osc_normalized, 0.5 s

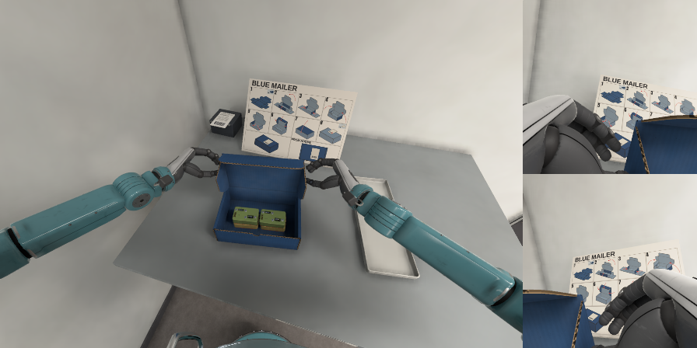R 522 -138 194, 40 76 -51, 92 -30 26, 23, tips 14 28 124, 21 67 125, 4 67 125. L 554 133 194, 21 -83 -52, -96 -8 -26, 23, tips 14 -29 124, 21 -67 125, 4 -67 126. Base. Head 0 48. Camera 121 0 645, 67 0 -75, 0 -100 0

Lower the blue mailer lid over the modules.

[-0.001, 0.017, -0.001, 0.000, 0.000, 0.000, 0.47, 0.012, -0.005, 0.001, 0.000, 0.000, 0.000, 0.000, 0.000, 0.000, -0.004, -0.016, 0.003, 0.000, 0.000, 0.000, 0.47, 0.013, 0.003, 0.002, 0.000, 0.000, 0.000, 0.000, 0.000, 0.000, 0.000, 0.000, 0.000, 0.000, 0.000]
